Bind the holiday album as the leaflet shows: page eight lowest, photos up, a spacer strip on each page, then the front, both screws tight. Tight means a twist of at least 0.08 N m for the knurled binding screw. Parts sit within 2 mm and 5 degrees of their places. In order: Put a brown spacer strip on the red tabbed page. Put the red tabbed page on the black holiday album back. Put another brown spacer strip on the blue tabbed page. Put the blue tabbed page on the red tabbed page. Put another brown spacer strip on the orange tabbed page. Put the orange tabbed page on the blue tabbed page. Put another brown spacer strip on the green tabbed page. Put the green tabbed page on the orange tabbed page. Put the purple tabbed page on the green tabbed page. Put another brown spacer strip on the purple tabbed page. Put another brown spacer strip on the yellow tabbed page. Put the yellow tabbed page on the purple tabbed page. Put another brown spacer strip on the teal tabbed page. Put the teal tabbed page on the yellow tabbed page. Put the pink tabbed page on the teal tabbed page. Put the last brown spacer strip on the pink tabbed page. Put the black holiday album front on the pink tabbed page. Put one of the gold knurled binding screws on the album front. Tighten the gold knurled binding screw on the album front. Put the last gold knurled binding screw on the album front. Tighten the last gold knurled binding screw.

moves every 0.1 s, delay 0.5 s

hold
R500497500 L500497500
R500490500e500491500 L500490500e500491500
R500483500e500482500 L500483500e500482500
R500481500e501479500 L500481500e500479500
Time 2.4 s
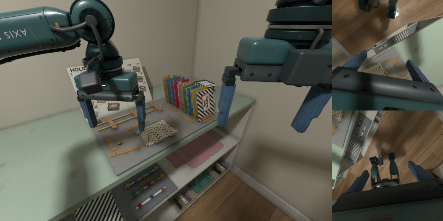C531 R544540301500600500599500488110e609499268 L475557323500600501401500511110e405515298 E506531

R500486500e501484500 L500486500e500484500
R500493500e500492500 L500492500
R500498500
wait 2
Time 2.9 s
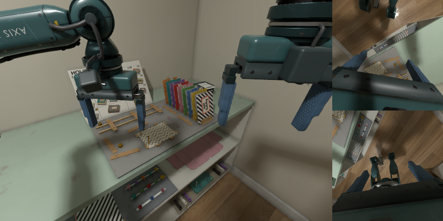C531 R544540301500600500599500488110e609500268 L475556323500600501401500511110e405516298 E506531

L500500500
E499501
E486512
E460534
E434556
E423566
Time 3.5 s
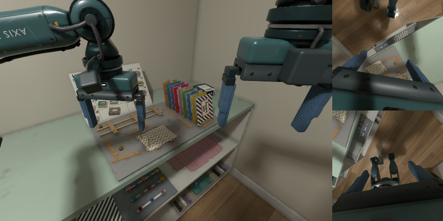C531 R544540301500600499599500488110e609499268 L475556323500600501401500511110e405515298 E506531

E435556
hold
hold
hold
hold
hold
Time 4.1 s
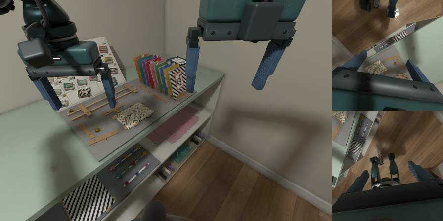C542 R527536309500600499599500510110e598495291 L456553315500600501401500489110e393511275 E494542

hold
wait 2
B501498502
B502496505
B503493509
B504490511
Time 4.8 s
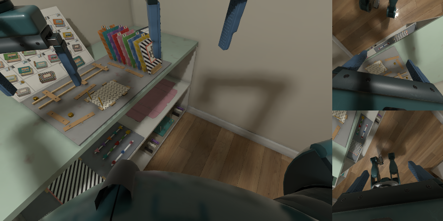C549 R516534312500600499597500524110e589493304 L444550308500600501403500475110e388509260 E486549

B505488514
B506486516
B507484519
B508482522
B509480524
B510478526
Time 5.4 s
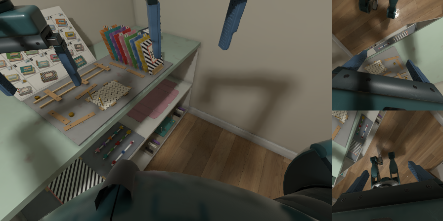C549 R516534312500600500597500524110e589493304 L444550308500600501403500475110e388509261 E486549

B511476529
B512474531
B513472534
B513470536
B514469537
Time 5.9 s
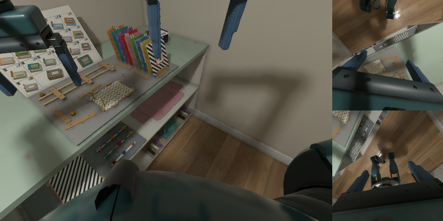C549 R516534312500600499597500524110e589493304 L444550308500600501403500475110e388509261 E486549

B515468538
B516466541
B516465542
B516464543
B517464544
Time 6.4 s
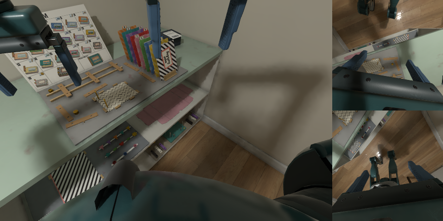C549 R516534312500600499597500524110e589493304 L444550308500600501403500475110e388509260 E486549

B518463545
B518462547
B518461547
B518460548
B519460548
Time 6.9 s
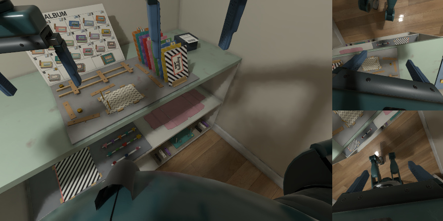C549 R516534312500600499597500524110e589493304 L444550308500600501403500475110e388509261 E486549

B519460548
B519461547
B518461547
B518461547
B518461547
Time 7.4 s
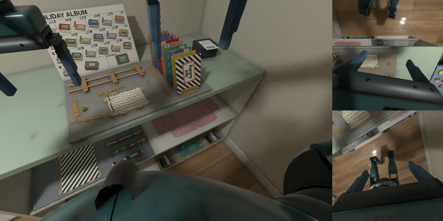C549 R516534312500600499597500524110e589493304 L444550308500600501403500475110e388509261 E486549

B518462546
B517463544
B517464543
B516465542
B516466541
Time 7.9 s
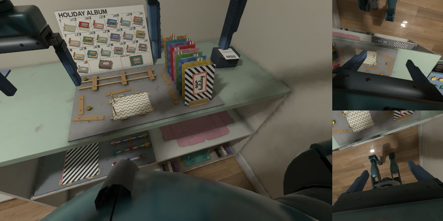C549 R516534312500600499597500524110e589493304 L444550308500600501403500475110e388509261 E486549

B515468540
B514469538
B514470536
B513472534
B512473532
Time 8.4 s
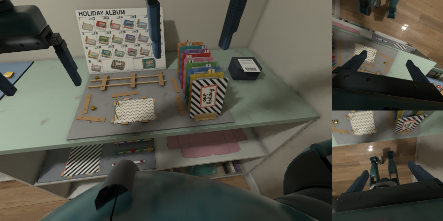C549 R516534312500600499597500524110e589493304 L444550308500600501403500475110e388509260 E486549

B511475529
B510477527
B509480525
B508482522
B507484519
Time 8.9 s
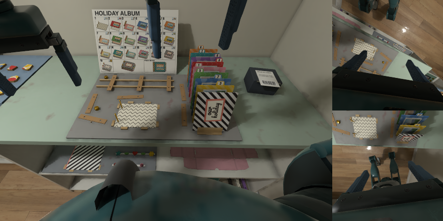C549 R516534312500600499597500524110e589493304 L444550308500600501403500475110e388509260 E486549

B506486517
B505488515
B504490512
B503492509
B502495505
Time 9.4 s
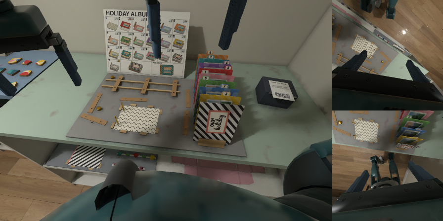C549 R516534312500600499597500524110e589493304 L444550308500600501403500475110e388509260 E486549

B501498502
hold
hold
hold
hold
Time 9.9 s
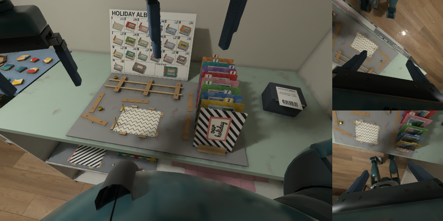C549 R516534312500600499597500524110e589493304 L444550308500600501403500475110e388509260 E486549

hold
R499501498499499501500
R498503495496499502500
R497505492494498503500
R496506488492497504500
R494506484489496505500e504506503
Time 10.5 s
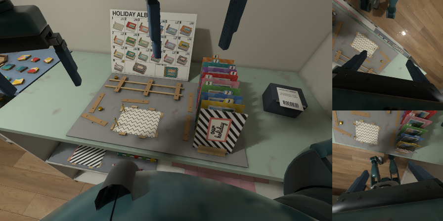C549 R516534312500600499597500524110e589493304 L444550308500600501403500475110e388509260 E486549

R493505481487496507500e505507503
R492505478485495509500e507510504
R492504475482495510500e508513505
R491501473480496511500e508515506
R490497471478496513500e509517506
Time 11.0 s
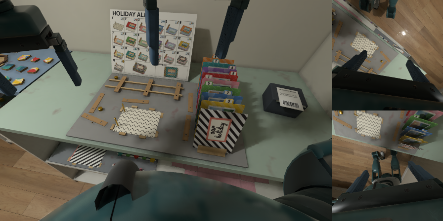C549 R514536308495599489596508527110e590496305 L444550308500600501403500475110e388509260 E486549

R489493470476497514500e510518506
R489488471475498515500e511519505
R490483473474500516500e512521504
R490477476472502517500e512523504
R490472481470505517500e514523502
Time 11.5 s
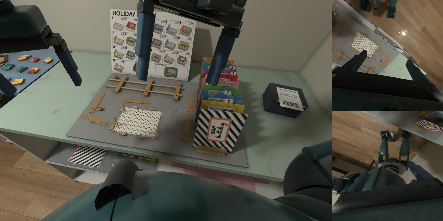C549 R510538294480588457590534528110e593501308 L444550308500600501403500475110e388509260 E486549

R490468489469507517500e514524501
R491466497469510517500e514525499
R491465507468512516500e515526498
R492466517467515513500e515525496
R493470527466517510500e517524493
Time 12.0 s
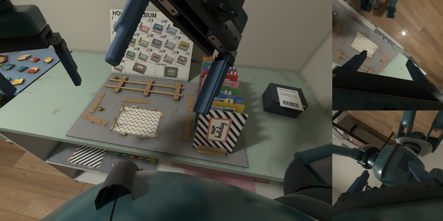C549 R504529280458548423574568503110e599512310 L444550308500600501403500475110e388509260 E486549

R494476539465520507500e516524491
R490481560463525502500e514522491
R488485583462529495500e511517492
R491491596461528491500e509513494
R500499601459527490500e506510495
